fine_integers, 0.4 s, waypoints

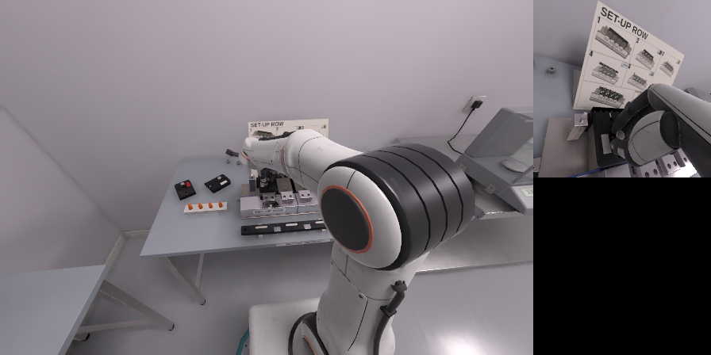R 629 81 937, 9 2 -100, 82 -57 6, 6, tips 22 52 176, 34 81 178, 9 78 178, -14 61 80, -32 60 73. Base. Head -6 42. Camera 25 148 1500, 74 -8 -67, -10 -99 0
62852,8097,93703,27602,14483,1336,634,2169,5205,17615,3382,8122,17809,892,7816,17785,-1442,6090,7982,-3173,5968,7255,0,0,0,-1044,7334

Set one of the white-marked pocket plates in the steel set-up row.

62911,8119,93192,27594,14478,1359,0,2170,5602,17515,3279,7806,17702,891,7648,17713,-1488,6047,8017,-3121,5967,7242,-2,5,4,-1037,7335
